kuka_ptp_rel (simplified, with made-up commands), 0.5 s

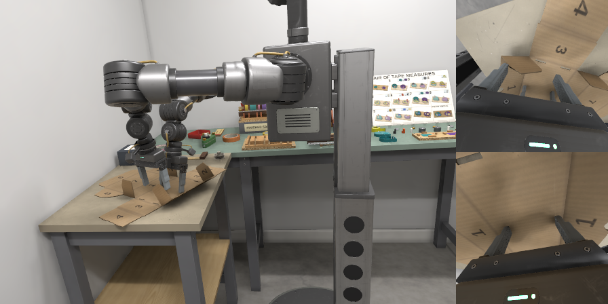R joints 85 -2 -106 79 -59 -5 100, 525 67 897, 9 25 -96, -94 34 0, 90. L joints 97 27 -109 99 -70 8 53, 517 186 963, -5 -8 -100, 95 -32 -2, 93. Torso joints 795. Base. Camera -28 1085 1365, 28 -91 -30, -96 -27 -10

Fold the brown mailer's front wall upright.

R: PTP_REL {A1 0.04, A2 -0.13, A3 0.01, A4 -0.10, A5 -0.07, A6 0.04, A7 0.05}
R: GRIP(90.2)
L: PTP_REL {A1 0.00, A2 -5.14, A3 -2.26, A4 -11.43, A5 1.42, A6 4.05, A7 -5.57}
L: GRIP(91.9)
